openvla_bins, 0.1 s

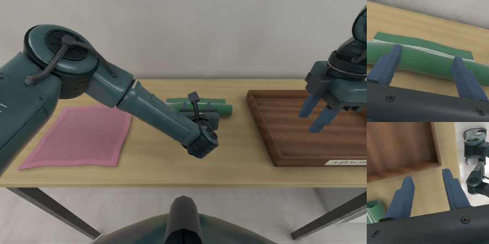R 299 -5 399, 0 72 70, -1 70 -72, 40. L 46 -55 582, 1 -49 87, 100 1 -1, 70. Base. Head 0 45. Camera 445, 0 -71 -70

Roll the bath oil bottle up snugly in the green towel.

128 128 128 128 128 128 94 128 125 132 128 128 128 163 128 128 128 128 128
